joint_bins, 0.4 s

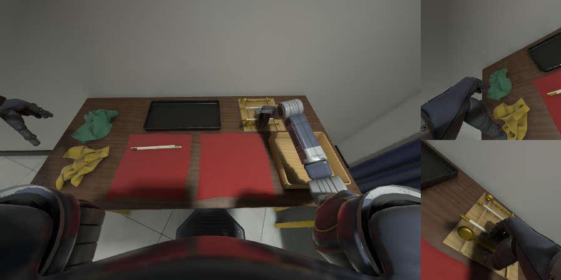R joints 48 43 -60 80 29 -66 12, 593 -276 39, 0 0 -100, 100 1 0, 30, tips 15 24 124, 21 69 125, 4 69 126, -12 69 122, -28 71 109. L joints 96 70 -52 95 68 -90 1, 381 549 263, 0 0 -100, -96 -30 0, 96, tips 15 12 123, 21 -106 124, 4 -106 125, -13 -107 122, -28 -104 102. Torso joints 597. Base. Head 0 57. Camera 103 1 624, 54 0 -84, 0 -100 0

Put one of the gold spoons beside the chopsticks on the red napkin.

128 128 128 127 128 129 128 80 128 128 128 128 128 128 128 128 128 128 128 128 128 128 128 128 128 128 128 128 128 128 255 128 128 128 128 128 128 128 128 128 128 128 128 128 128 128 128 128 128 128 128 128
